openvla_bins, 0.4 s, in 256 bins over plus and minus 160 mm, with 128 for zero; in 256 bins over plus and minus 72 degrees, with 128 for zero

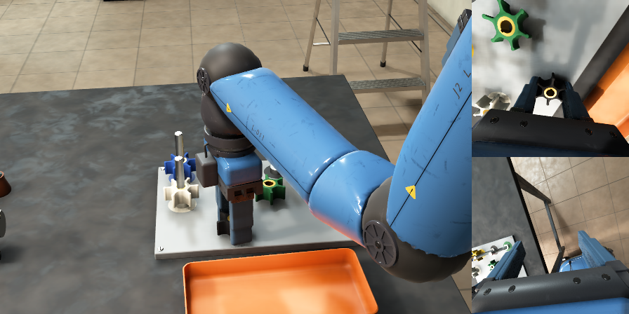R 365 -131 974, -15 66 74, 98 18 5, 94. L -2 92 906, 2 86 51, 33 48 -81, 44. Camera 571, -3 -86 -52

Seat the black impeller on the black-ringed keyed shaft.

128 128 128 128 128 128 255 132 99 121 132 140 137 92
